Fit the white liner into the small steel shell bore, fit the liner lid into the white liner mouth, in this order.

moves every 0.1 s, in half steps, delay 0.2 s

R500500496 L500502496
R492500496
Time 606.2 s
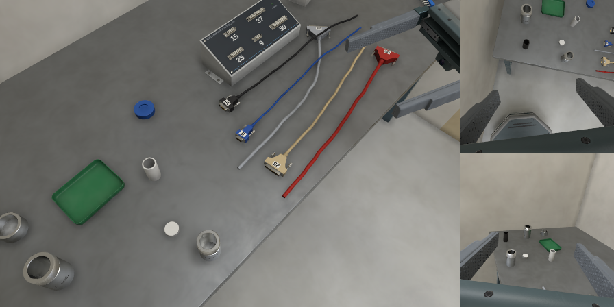C560 R551590338407517468468500595128e652614291 L492565219479590538546475585128e518441139

R480502496500502498496
R454506495500506492500
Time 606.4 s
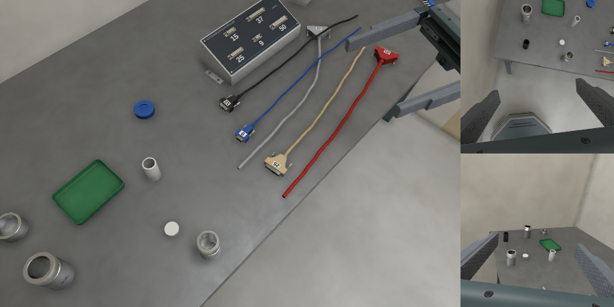C560 R551590338407517468468500595128e652614291 L492566219479590537546476585128e518441139

R424514494498512486490
R400524494498518482500
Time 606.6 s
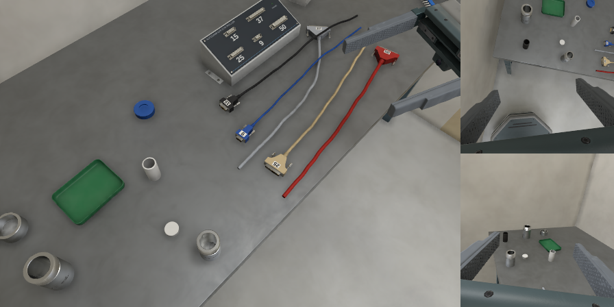C560 R549591338407517469469501595124e652614291 L492565219479590537546476585128e518441139

R384536494496524478487
R376546491497528474500e459494525
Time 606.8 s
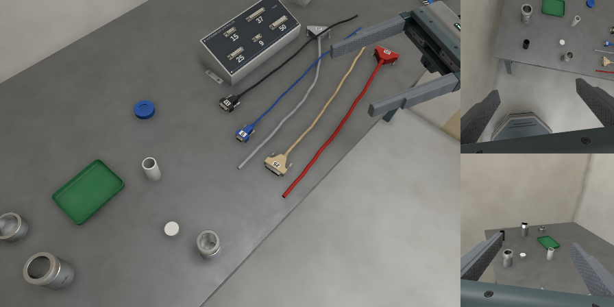C560 R539593337406523474474503596114e649614293 L492565219479590537546476585128e518441139

R376554491497532472487e451494527
R378558493497534472500e439496527
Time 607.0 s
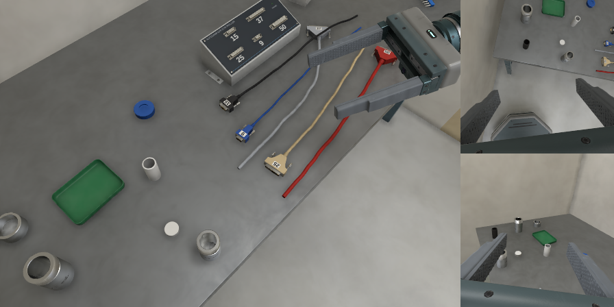C560 R531595337406528479479505598101e648613294 L492566219479590537546476585128e518441139

R382562494497536470487e427500527
R384564494497536472500e410508520
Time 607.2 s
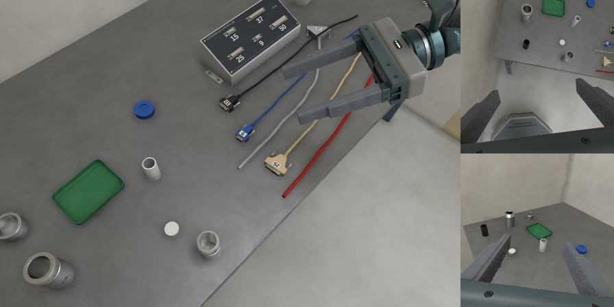C560 R520600336408536487489508599088e644613297 L492566219479590537546476585128e518441139

R386568494497538472490e392516510
R388568496499540474500e374524497
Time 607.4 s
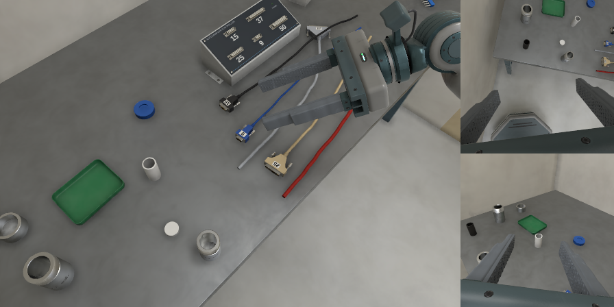C560 R507608336412547498503510599075e634613300 L492566219479590537546476585128e518441139

R390570496499540474495e362528487
R390572496499540474500
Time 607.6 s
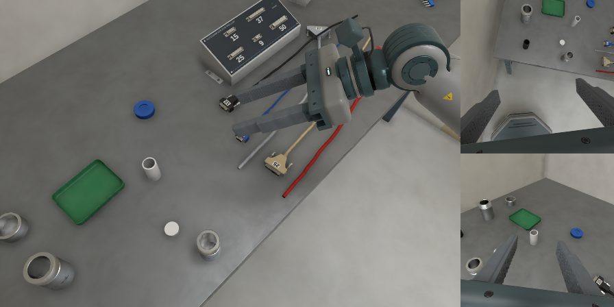C560 R497614336416554508515510598065e624615299 L492565219479590537546476585128e518441139

R390574494500540476500
R392574494500540478500
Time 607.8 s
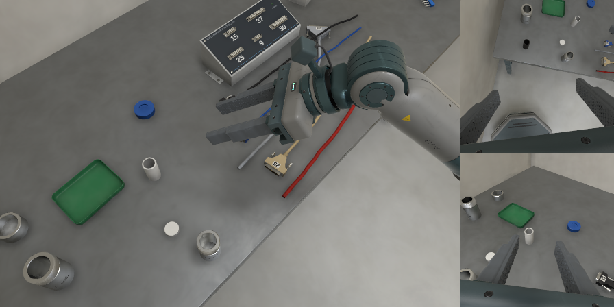C560 R490619335420559515525509596060e618617299 L492566219479590537546476585128e518441139

R394576492502538480500
R398574494502534482500
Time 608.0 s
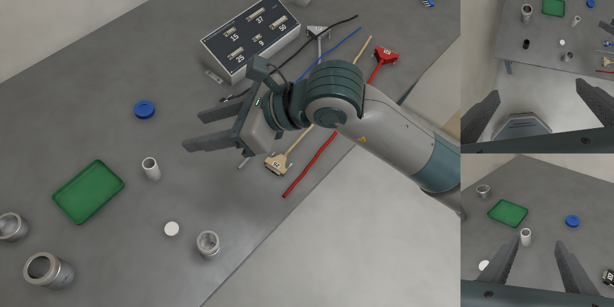C560 R477627335429565526539507592060e599620294 L492566219479590537546476585128e518441139

R406572492502528484500e379490463
R424558494502522488500e410476486
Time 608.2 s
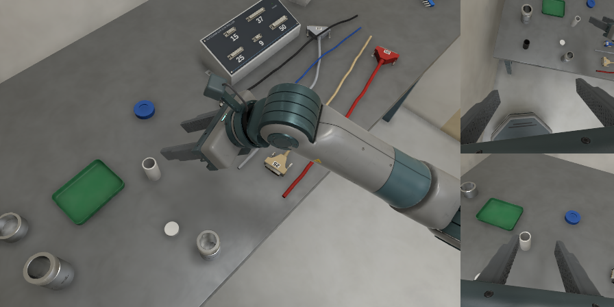C560 R470632335434568531547505588060e592621292 L492565219479590537546476585128e518441139

R446542495502516492500e444470505
R470526497e470474511
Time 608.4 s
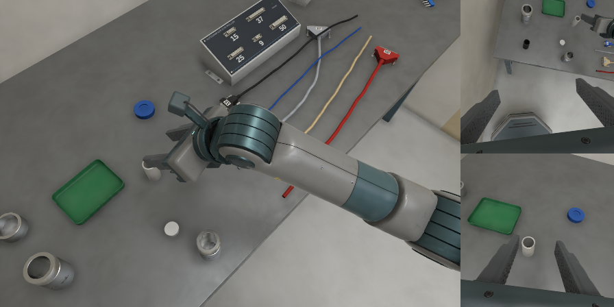C560 R462638334440571537554502584060e581620288 L492566219479590537546476585128e519441139

hold
hold
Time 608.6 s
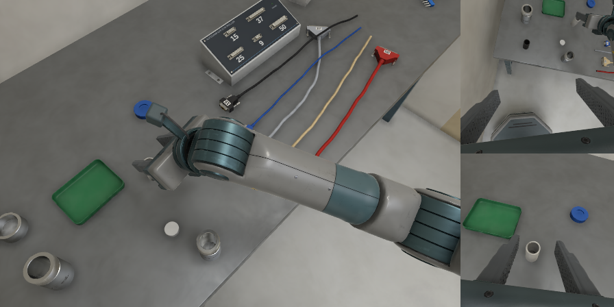C560 R457642334444572540558500582060e576618288 L492566219479590537546476585128e519441139

hold
hold
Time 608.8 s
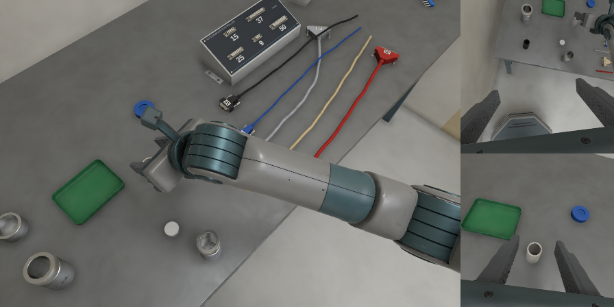C560 R457643334444572541558500581060e575617289 L492565219479590537546476585128e519441139

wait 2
R500500496
R500500494
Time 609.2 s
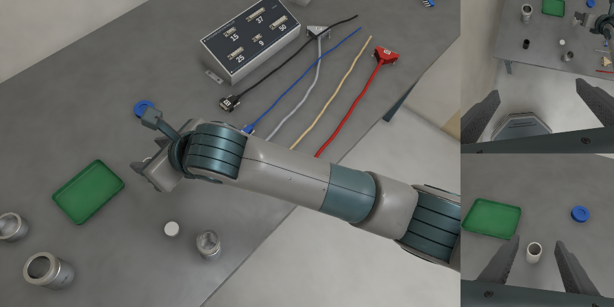C560 R456643334444572540558500581060e575616289 L492566219479590537546476585128e519441139

hold
hold
hold
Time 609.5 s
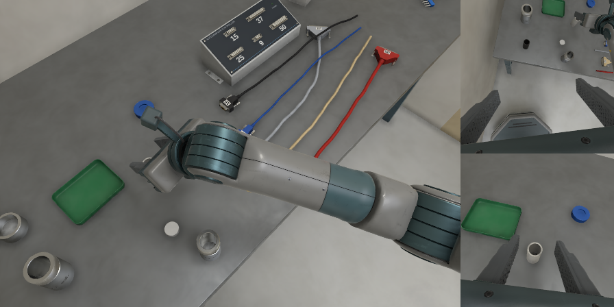C560 R456643334444572540558500581060e575617289 L492566219479590537546476585128e519441139

R496510502
R492522506500500500495
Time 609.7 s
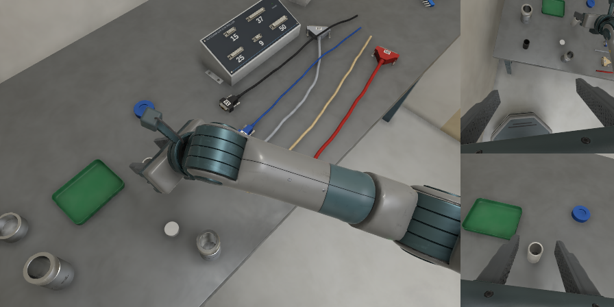C560 R456643333444572540558500581060e575617289 L492566219479590537546476585128e519441139

R488538508e490494500
R488548508500500500486e490494500
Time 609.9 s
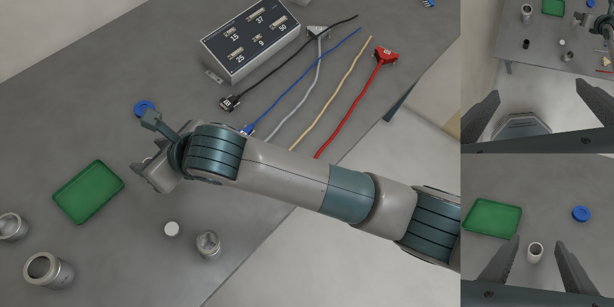C560 R456644334444572540558500581060e574617288 L492565219479590537546476585128e519441139

R490544506e492496500
R494534502e494498500
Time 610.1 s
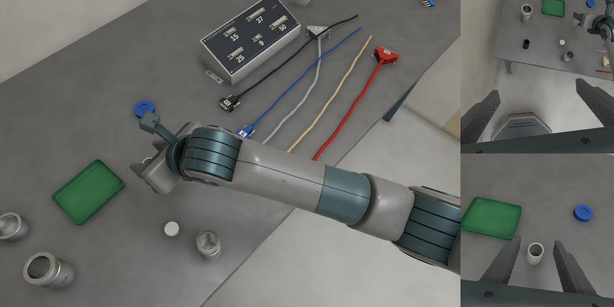C560 R455647335444572540558500581046e574616288 L492565219479590537546475585128e519441139

R498518500e496498500
hold
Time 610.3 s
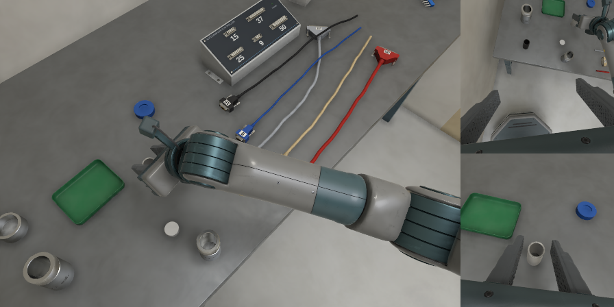C560 R454651335444573540558500581046e573616288 L492566219479590537546476585128e519440139

hold
hold
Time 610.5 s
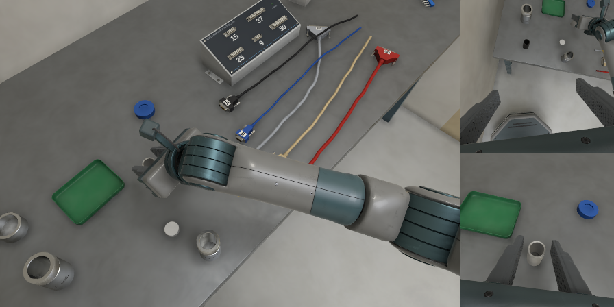C560 R453653336444572540558500581046e573616288 L492565219479590538546475585128e519440139

R500500498500500500460 L502502498
R500500498500500500460
R500500498500500500462
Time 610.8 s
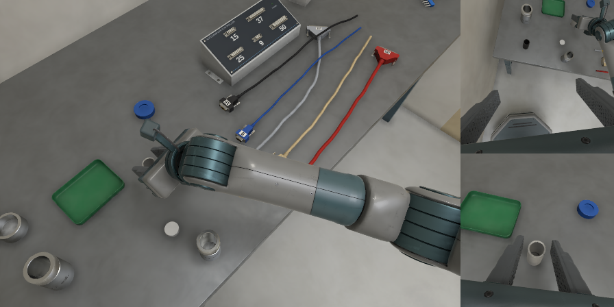C560 R454653336444572540558500581046e573616288 L492565219479590537546476585128e519440139

hold
R500498498
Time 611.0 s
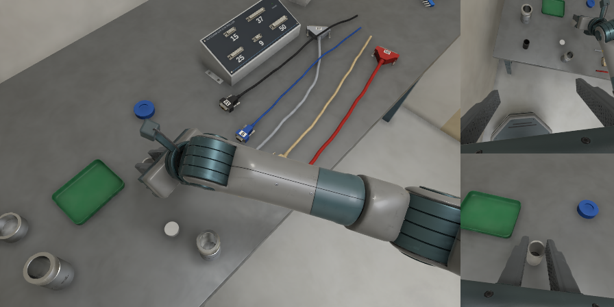C560 R453653336444573540558500581029e573616288 L492565219479590537546476585128e519440139

R502488496e500488514
R504472494e505478528
R512446484500498500500e513476532
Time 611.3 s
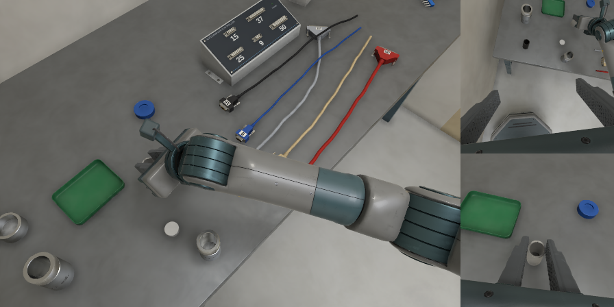C560 R453653336444573540558500581029e573616288 L492565219479590537546476585128e519440139

R521426466500496500500e517480528
R537420443500494500500
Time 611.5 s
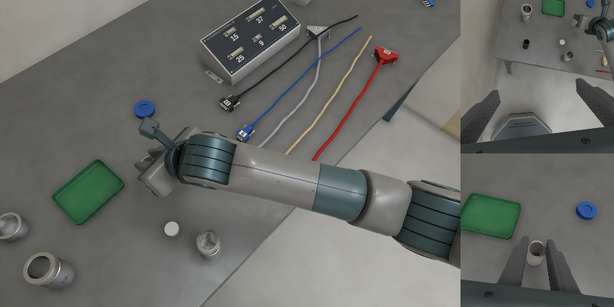C560 R454649335444572540558500581029e575614292 L492566219479590537546476585128e519441139

R554426419500492500500
R566444403500492500500
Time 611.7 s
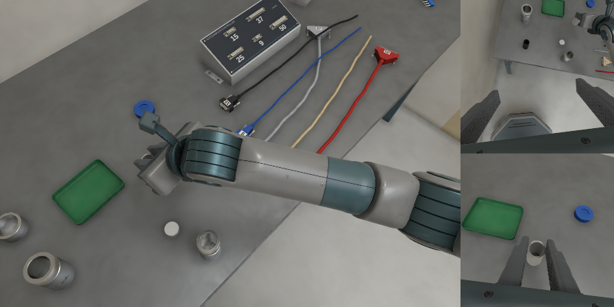C560 R456643332443572540557500582029e576613293 L492565219479590537546476585128e519441139

R570458393498492500500
R574474390498492498500
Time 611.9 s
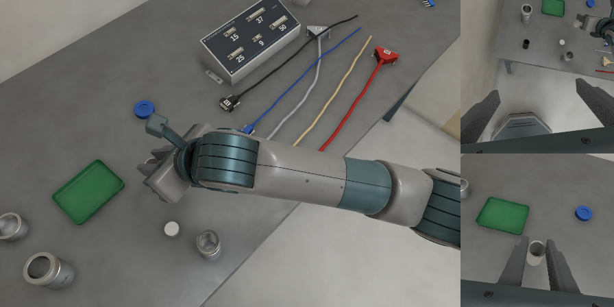C560 R461636325442572538555500583029e580614294 L492566219479590537546476585128e519441139

R574484390498492498500
R572492395500494498500
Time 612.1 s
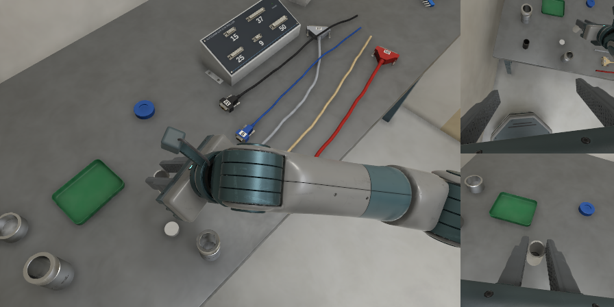C560 R467633316441572537553500585029e585616295 L492565219479590537546476585128e518441139

R564496405500494500500
R548498427
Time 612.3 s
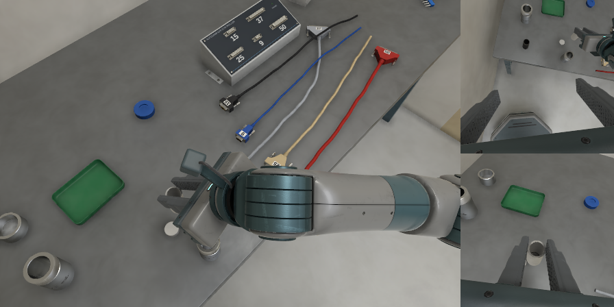C560 R474631306441572535551500586029e589618294 L492565219479590537546475585128e518441139

R533500451
R517502472
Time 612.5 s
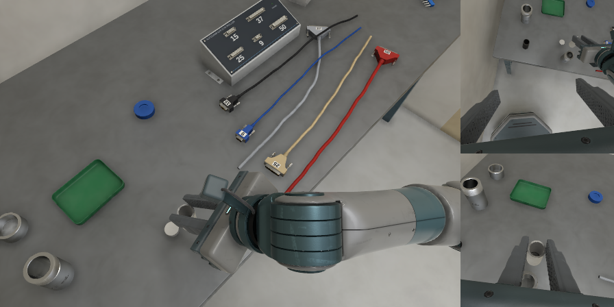C560 R480631297440572534550500587029e595621292 L492565219479590537546475585128e518441139

hold
hold
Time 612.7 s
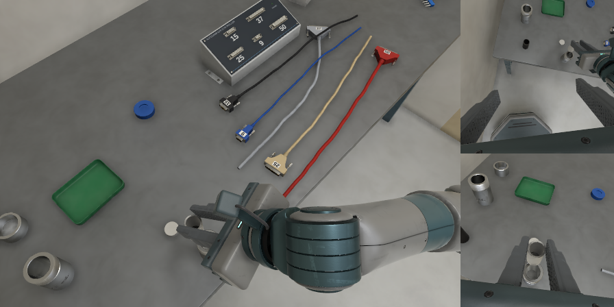C560 R482631294440572534550500587029e595622291 L492565219479590537546475585128e518441139

hold
hold
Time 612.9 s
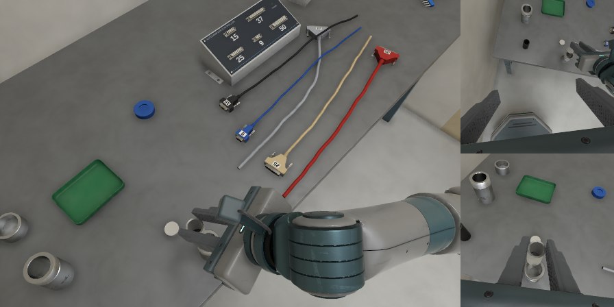C560 R482631294440572534550500587029e595622291 L492566219479590537546476585128e518441139

R512500496
R522502494
R526510493
